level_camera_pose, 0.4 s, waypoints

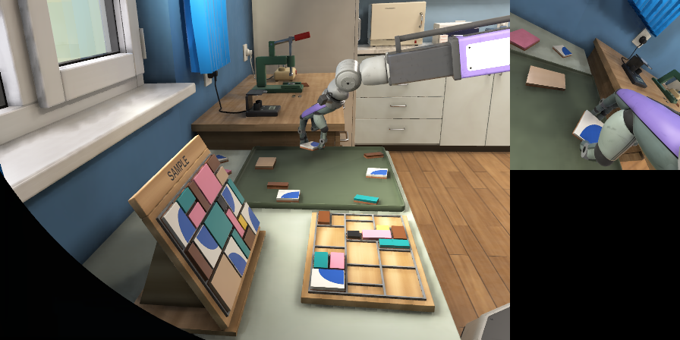R 151 376 1279, 0 100 0, -67 0 74, 47, tips 15 17 122, 23 79 124, 6 78 123, -8 28 65, -17 31 57. Base. Camera 1205, -1 33 94, 100 4 0
R538594570500600500433500574047t500500500i500500500m500500500r500500500l500500500 B500500500

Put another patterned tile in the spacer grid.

R538593569500600500432500574032t500510499i500497500m500491498r500501497
